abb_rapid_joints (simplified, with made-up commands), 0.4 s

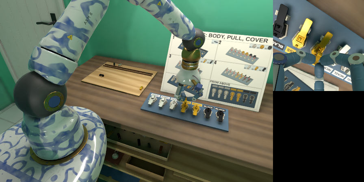R joints 14 42 -32 98 25 48 -147, 445 -300 48, -2 -3 -100, -1 100 -3, 8, tips 0 -15 133, 10 7 131, -8 6 132. Torso joints 516. Base. Camera -166 -344 496, 76 33 -57, 39 -92 -2
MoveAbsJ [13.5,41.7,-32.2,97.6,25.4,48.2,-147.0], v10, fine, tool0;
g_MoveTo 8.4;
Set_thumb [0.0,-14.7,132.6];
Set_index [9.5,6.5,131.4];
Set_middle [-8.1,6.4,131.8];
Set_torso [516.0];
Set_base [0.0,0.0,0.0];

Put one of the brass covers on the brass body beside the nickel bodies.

MoveAbsJ [12.3,42.9,-32.2,98.7,24.8,45.1,-146.1], v40, fine, tool0;
g_MoveTo 0.0;
Set_thumb [0.0,-12.0,131.4];
Set_index [8.8,5.2,130.5];
Set_middle [-6.7,4.2,130.4];
